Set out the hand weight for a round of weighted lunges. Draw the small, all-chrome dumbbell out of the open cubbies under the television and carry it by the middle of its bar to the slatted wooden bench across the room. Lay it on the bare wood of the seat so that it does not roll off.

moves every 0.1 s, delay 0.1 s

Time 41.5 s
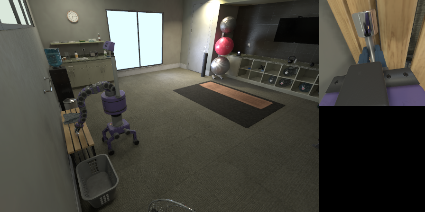C528 R202833678454584470570554546018e237722697

hold
R500496501
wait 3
R501498501
R502501501499501501500
R502502501
R502502501
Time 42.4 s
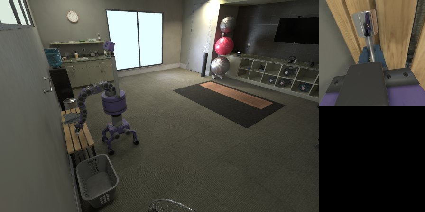C528 R202835678454584471571555545018e237723696

R501502501
R501501501
R502499501
hold
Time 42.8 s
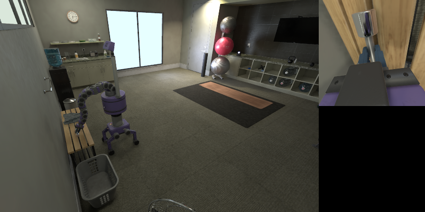C528 R202836678453583470570555545018e238725696

hold
hold
R501499501500500499510
R502497502500500499512
R503494503
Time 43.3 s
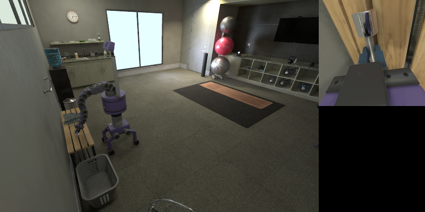C528 R203837678454583470570555545022e238725696

R504490504500500500510
R507485506
R510480508500500500540
R513474510500500500540
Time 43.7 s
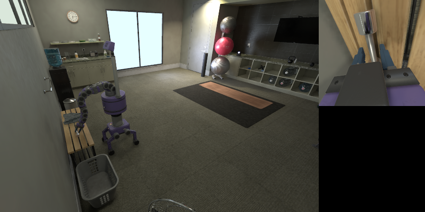C528 R205833680454584471570555545040e237721698

R515470511500500500540
R516470512500500500536
R514472510
R512479508
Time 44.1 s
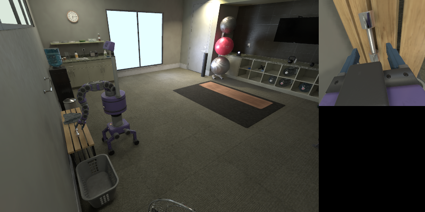C528 R211821684453583471570555545076e236710708

R508484506
R505492504
R502496502
hold
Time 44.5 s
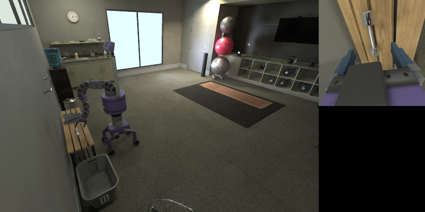C528 R215814686453584471570555545094e235705716

hold
hold
hold
hold
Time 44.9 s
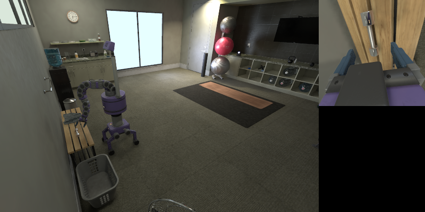C528 R215814686453584471570555545094e235705717

hold
hold
hold
hold
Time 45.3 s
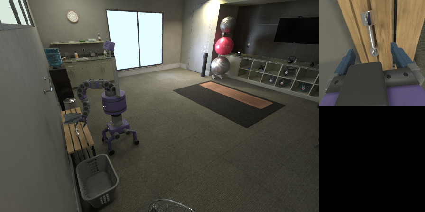C528 R215814686453583471570555545094e235705717

hold
hold
hold
hold
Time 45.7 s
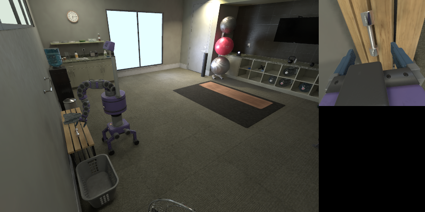C528 R215814686453583471570555545094e235705717

done
